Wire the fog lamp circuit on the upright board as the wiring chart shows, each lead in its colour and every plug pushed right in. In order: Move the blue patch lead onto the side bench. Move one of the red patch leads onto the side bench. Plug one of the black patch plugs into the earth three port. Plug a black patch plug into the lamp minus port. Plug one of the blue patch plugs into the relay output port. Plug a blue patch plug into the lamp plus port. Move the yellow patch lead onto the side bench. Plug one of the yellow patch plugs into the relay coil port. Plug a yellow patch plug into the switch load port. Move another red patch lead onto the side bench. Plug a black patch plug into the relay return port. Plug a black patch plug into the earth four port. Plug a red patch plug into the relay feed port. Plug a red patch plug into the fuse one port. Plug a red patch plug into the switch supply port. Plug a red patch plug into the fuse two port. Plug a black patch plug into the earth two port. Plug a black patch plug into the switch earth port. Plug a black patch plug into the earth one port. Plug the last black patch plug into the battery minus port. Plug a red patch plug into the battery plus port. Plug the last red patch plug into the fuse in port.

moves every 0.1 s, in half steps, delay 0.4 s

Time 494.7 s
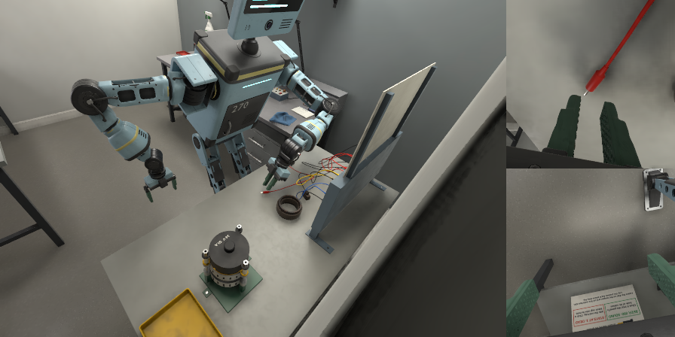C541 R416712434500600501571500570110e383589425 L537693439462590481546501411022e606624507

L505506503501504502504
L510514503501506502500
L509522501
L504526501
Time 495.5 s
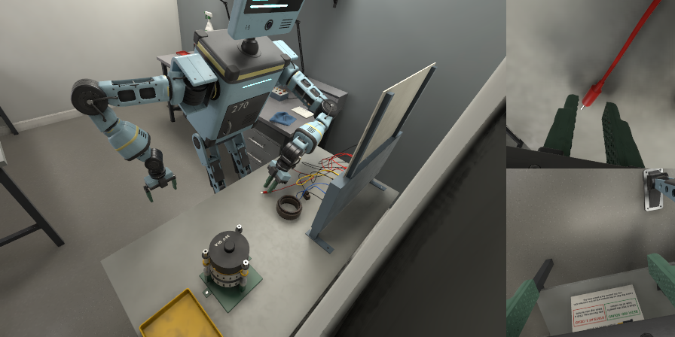C541 R416712434500600501571500570110e383589425 L539697439461590482543501410026e606626508

L500502500500500500474
hold
hold
hold
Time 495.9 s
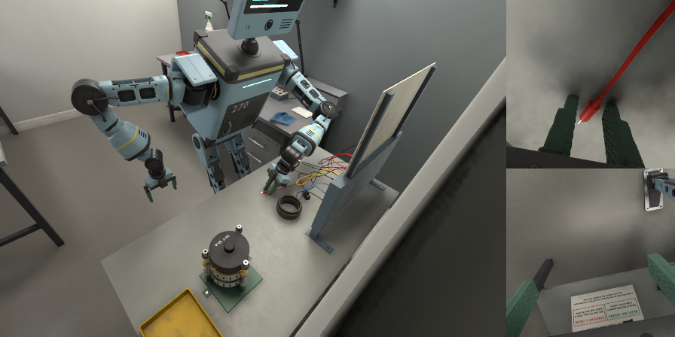C541 R416712434500600501571500570110e383589425 L539701439461590482543501410026e605628508

hold
hold
hold
L504456501499498498500
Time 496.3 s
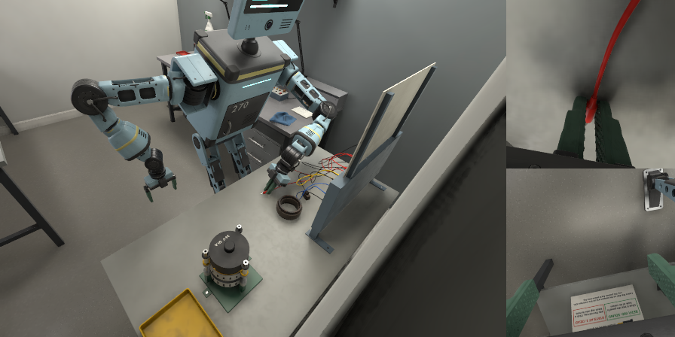C541 R416712434500600501571500570110e383589425 L539701439461590482543501410011e605628508

L512410504499494498500e532446506
L535388511500482500500e548432524
L558396523501470502500e557440548
L585416533501458502500e559452573
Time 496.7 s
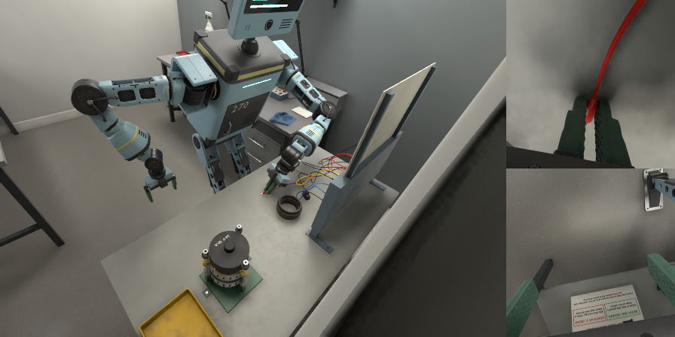C541 R416712434500600501571500570110e383589425 L539701439461590482543501410011e605628508

L601436537501448502500e555460589
L608450539501444502500
L610456539500444500500
L610458539500444500500
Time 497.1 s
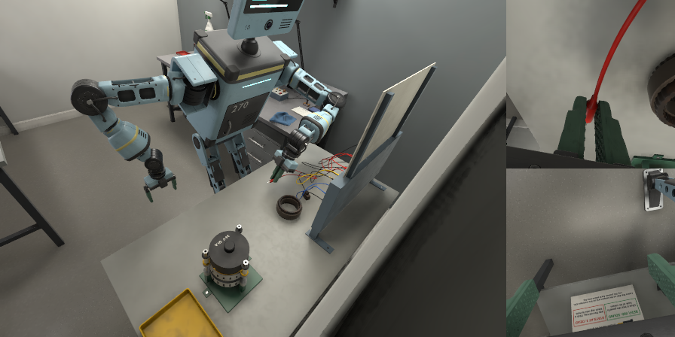C541 R416712434500600501571500570110e383589425 L546680442464590476555500416011e614616514

L610458539502444499500
L610458539502444499500e517466581
L610458539500442500500
L610458539500442500500
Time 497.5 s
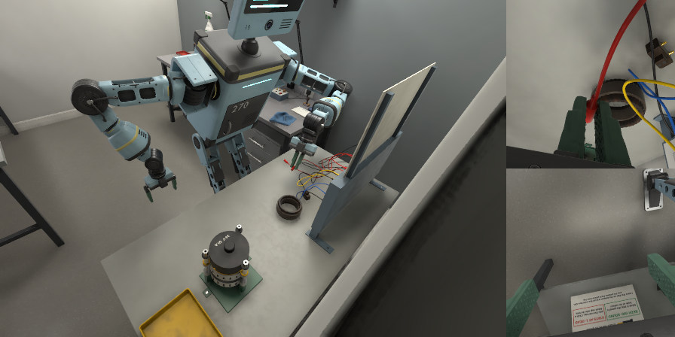C541 R416712434500600501571500570110e383589425 L569668450476590464584500445011e625609534

L613458540500444500500
L612460538500444500500
L610460539500442500500e496476546
L610462539502442499500e497474535
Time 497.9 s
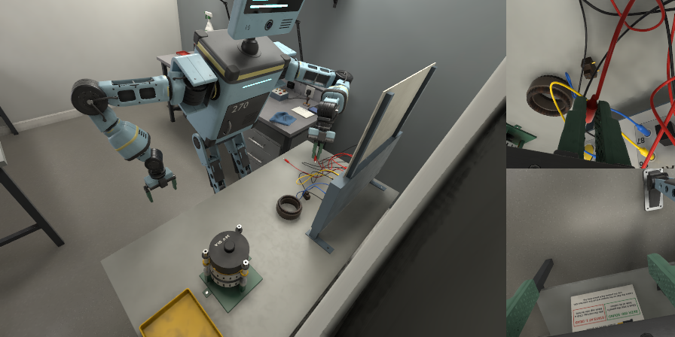C541 R416712434500600501571500570110e383589425 L593658458494590457599500485011e628602552

L612466538502444499500
L611472534501446502500
L605474524500452500500
L585482501500466500500
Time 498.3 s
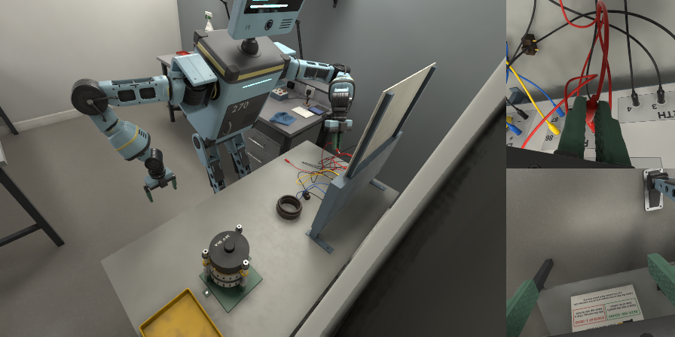C541 R416712434500600501571500570110e383588425 L618650467512590459596500528011e628598565

L561490479499484498500
L533498480501494497500
hold
L500500500500500500500
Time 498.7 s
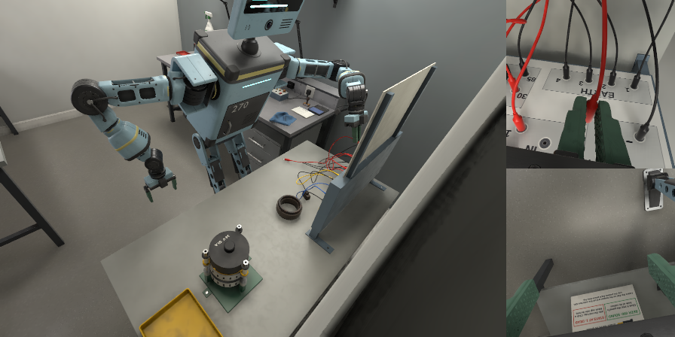C541 R416712434500600501571500570110e383589425 L641643474527591467577500564011e628595569

hold
hold
hold
hold
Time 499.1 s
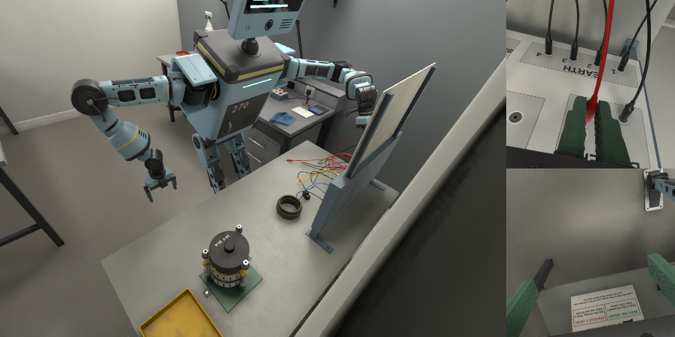C541 R416712434500600501571500570110e383589425 L650642471530590470571499570011e628595565

hold
hold
hold
hold
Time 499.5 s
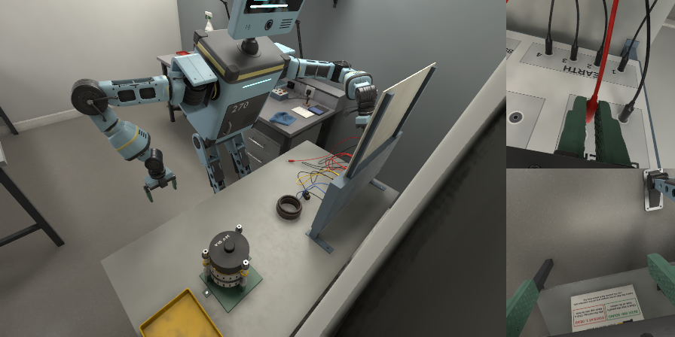C541 R416712434500600501571500570110e383589425 L650642471530591470572499570011e628595565

hold
hold
L513498487
L521498476e502492476
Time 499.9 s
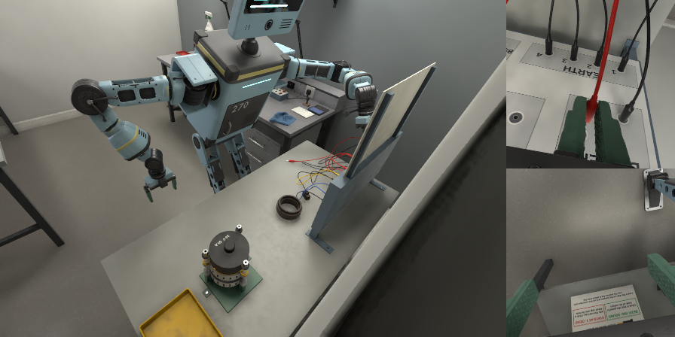C541 R416712434500600501571500570110e383589425 L650642471530591470572499570011e628595565

L518498479
L512498485
L509500490
L509500490
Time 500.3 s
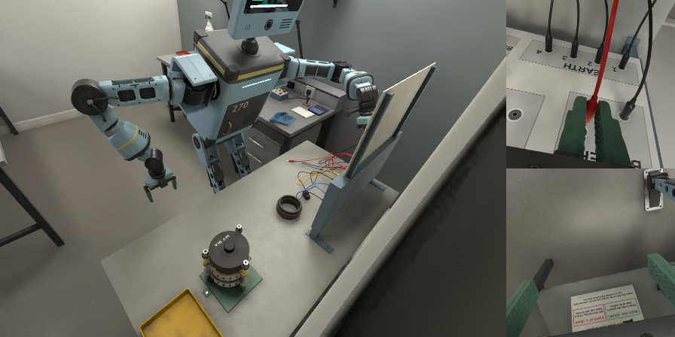C541 R416712434500600501571500570110e383589425 L652642470530591470572499570011e628595564

L508502493
hold
hold
hold
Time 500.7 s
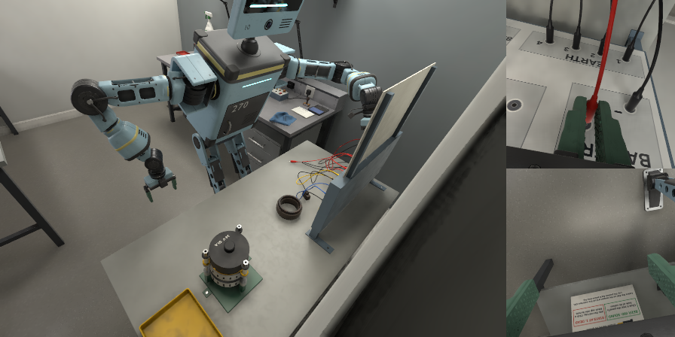C541 R416712434500600501571500570110e383589425 L654641467530591470572499570011e629594560

hold
L506502494
L513502487
L520502483
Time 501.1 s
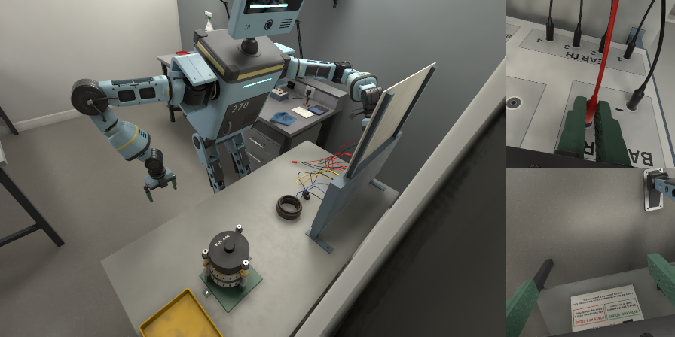C541 R416712434500600501571500570110e383589425 L655641466530591470572499570011e629594559

L523502480
L520502483
L514500487
L510500492
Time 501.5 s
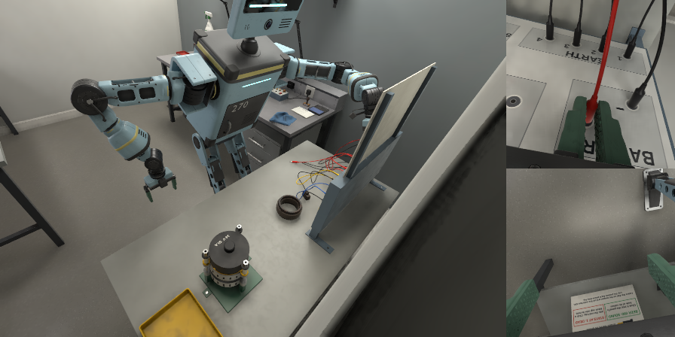C541 R416712434500600500571500570110e383589425 L655641466529591471572499570011e629594558

L503500497
L504500499
L503500497
hold
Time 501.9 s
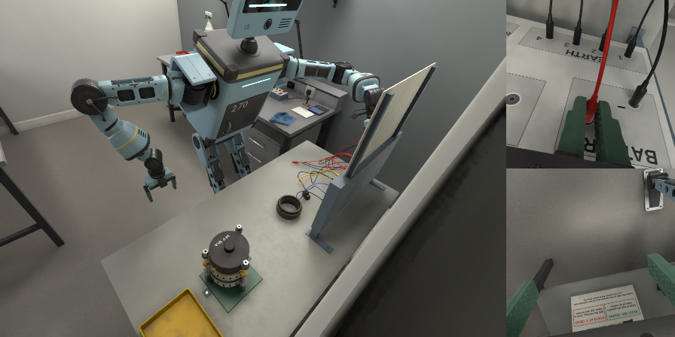C541 R416712434500600500571500570110e383589425 L656642465528592472572499570011e629594556

hold
L502500499500500500500
hold
hold
hold
